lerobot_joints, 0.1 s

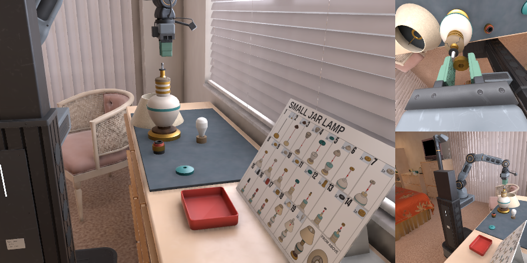R joints 71 23 85 0 72 -166, 219 -459 344, 0 0 -100, -100 -8 0, 29. Torso joints 512. Base. Camera -1107 -350 498, 93 -16 -33, -17 -99 0
{"j1.pos": 70.9, "j2.pos": 22.8, "j3.pos": 85.4, "j4.pos": 0.0, "j5.pos": 71.8, "j6.pos": -165.5, "grip.pos": 31, "t1.pos": 512.2, "forward.pos": 0.0, "left.pos": 0.0, "turn_left.pos": 0.0}

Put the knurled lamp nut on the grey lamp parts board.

{"j1.pos": 76.0, "j2.pos": 25.1, "j3.pos": 83.1, "j4.pos": 0.0, "j5.pos": 71.8, "j6.pos": -153.6, "grip.pos": 21, "t1.pos": 512.1, "forward.pos": 0.0, "left.pos": 0.0, "turn_left.pos": 0.0}
